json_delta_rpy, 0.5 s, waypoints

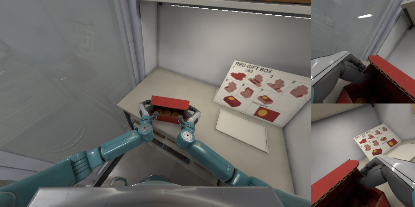R 503 -189 908, 92 19 -34, 22 -97 6, 0, tips 17 39 124, 22 55 126, 4 53 124. L 544 23 905, 78 -52 -34, -57 -82 -6, 0, tips 18 -40 124, 24 -56 127, 4 -53 124. Base. Head 0 50. Camera 130 0 1402, 64 0 -77, 0 -100 0

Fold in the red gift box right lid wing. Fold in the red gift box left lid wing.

{"right": {"position": {"x": 0.0, "y": 3.3, "z": -3.9}, "rotation": {"roll": 0.0, "pitch": 0.7, "yaw": 1.2}, "thumb": {"thumb_x": -1.0, "thumb_y": 12.0, "thumb_z": -4.0}, "index": {"index_x": -2.6, "index_y": -15.3, "index_z": -5.4}, "middle": {"middle_x": 0.0, "middle_y": -3.0, "middle_z": -1.0}}, "left": {"position": {"x": -1.4, "y": -4.6, "z": -2.2}, "rotation": {"roll": 0.2, "pitch": 0.4, "yaw": -1.4}, "grip": 0.02, "thumb": {"thumb_x": 0.3, "thumb_y": 2.7, "thumb_z": 0.2}, "index": {"index_x": 0.3, "index_y": -5.9, "index_z": 0.8}, "middle": {"middle_x": 0.1, "middle_y": -3.0, "middle_z": 0.5}}, "base": {"forward": 0.0, "left": 0.2, "turn_left": 0.0}}
